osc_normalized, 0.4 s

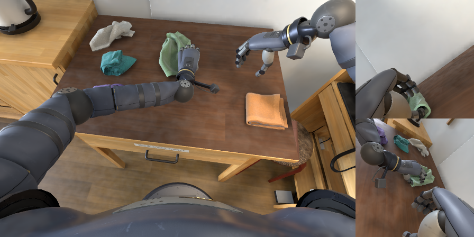R 518 -229 933, 0 0 -100, 64 77 0, 50, tips 15 14 124, 21 79 125, 4 79 125, -12 80 122, -27 82 110. L 659 -67 833, 70 -12 -71, -70 12 -71, 31, tips 14 -24 124, 21 -69 125, 4 -69 125, -12 -70 122, -28 -72 109. Base. Head 0 62. Camera 115 0 1348, 47 0 -88, 0 -100 0

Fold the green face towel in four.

[0.000, 0.000, 0.000, 0.000, 0.000, 0.000, -0.05, 0.000, 0.000, 0.000, 0.000, 0.000, 0.000, 0.000, 0.000, 0.000, 0.000, 0.000, 0.000, 0.000, 0.000, 0.000, 0.057, 0.006, 0.000, 0.000, 0.000, 0.000, 0.38, -0.005, -0.007, 0.000, 0.000, 0.000, 0.000, 0.000, 0.000, 0.000, 0.000, 0.000, 0.000, 0.000, 0.000, 0.000, 0.000, 0.000, 0.000, 0.000, 0.000]
